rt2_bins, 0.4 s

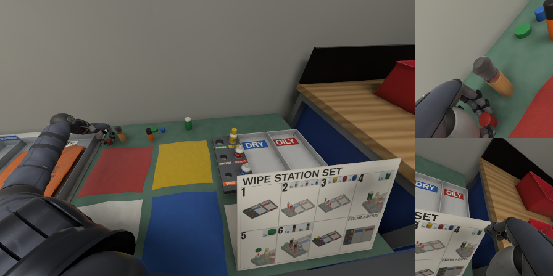R 390 -290 332, 0 0 -100, 100 0 0, 96, tips 15 -12 123, 21 106 124, 4 106 125, -13 107 122, -28 104 102. L 416 719 19, 0 0 -100, -98 -20 0, 15, tips 15 -29 124, 24 -59 126, 6 -58 125, -10 -40 62, -21 -40 56. Base. Head 24 44. Camera 125 33 565, 66 29 -69, 41 -91 0

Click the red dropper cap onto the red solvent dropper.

0 128 128 128 128 128 128 0 128 128 128 128 128 128 128 128 128 128 128 128 128 128 128 128 128 133 128 128 128 255 128 128 128 128 128 128 128 128 128 128 128 126 128 129 126 128 128 128 128 128
